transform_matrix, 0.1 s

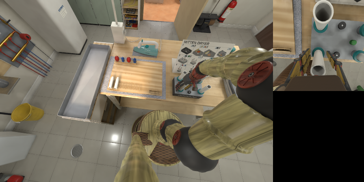R 368 -162 104, 1 0 -100, 5 -100 0, 63. Base. Camera 32 193 797, 38 2 -92, 6 -100 0
matrix: 0.999 0.048 0.010 0.368 0.048 -0.999 0.001 -0.162 0.010 0.000 -1.000 0.104; gripper: 0.063
base: 0.000 0.000 0.000

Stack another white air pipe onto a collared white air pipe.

matrix: 0.999 0.049 0.009 0.368 0.049 -0.999 0.000 -0.162 0.009 0.001 -1.000 0.110
